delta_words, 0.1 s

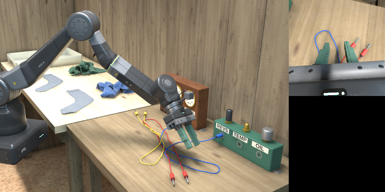R 164 522 984, 43 73 -53, -68 -13 -72, 34. Base. Camera 1474, 0 34 94, 100 0 0

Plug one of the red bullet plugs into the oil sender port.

R left 12 down 5 near 19 cw 10 tipright 2 B500500500
